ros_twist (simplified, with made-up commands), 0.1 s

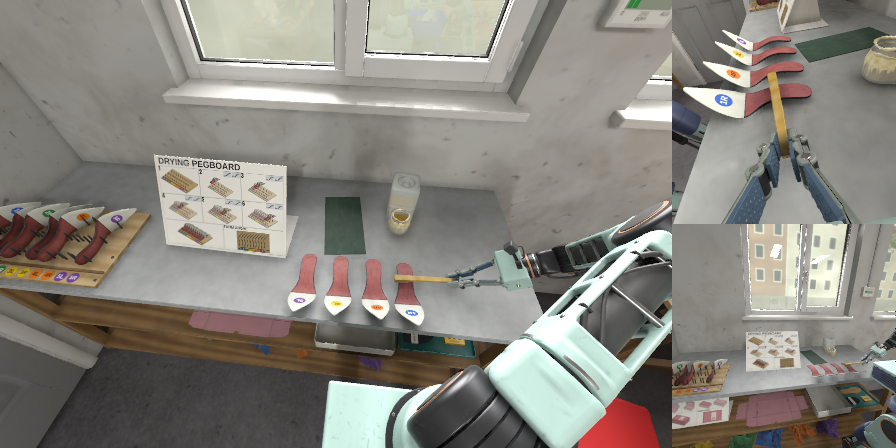R 441 -164 42, 2 82 -58, 100 3 9, 13. Base. Head 6 49. Camera -2 143 762, 66 7 -75, 10 -99 0

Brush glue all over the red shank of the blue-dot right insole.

twist: {linear: {x: 0.006, y: -0.035, z: -0.013}, angular: {x: -0.03, y: -0.01, z: -0.01}}
gripper: {position: 0.009}
cmd_vel: {linear: {x: 0.000, y: 0.000}, angular: {z: 0.00}}
head: {pan: 0.00, tilt: 0.00}
